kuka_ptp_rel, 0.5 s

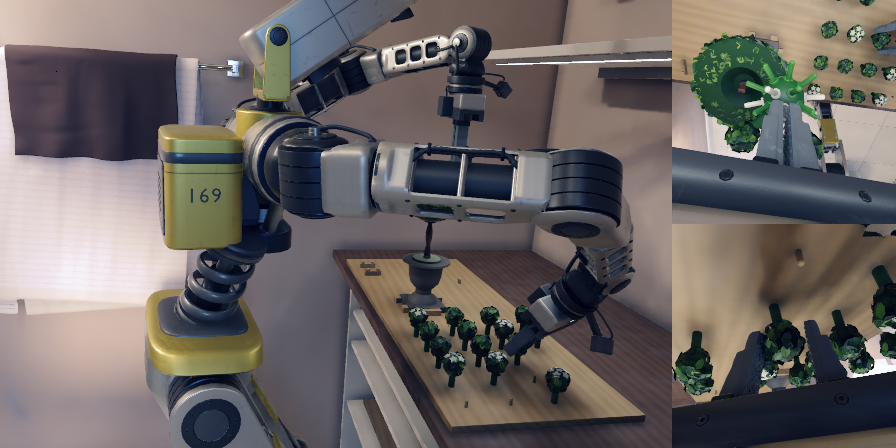R joints 95 40 -125 82 -39 55 85, 453 -148 833, -21 53 -82, -93 -35 0, 38. L joints 118 24 -92 88 -64 100 53, 427 74 1122, 0 0 -100, -24 -97 0, 4. Torso joints 386. Base. Camera -163 -886 1255, 33 91 -25, 94 -33 6

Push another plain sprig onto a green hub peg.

R: PTP_REL {A1 -0.21, A2 -0.71, A3 0.34, A4 -1.14, A5 0.29, A6 0.43, A7 -0.07}
R: GRIP(32.2)
L: PTP_REL {A1 -0.05, A2 -0.02, A3 -0.03, A4 -0.10, A5 -0.03, A6 0.00, A7 -0.09}
L: GRIP(0.0)
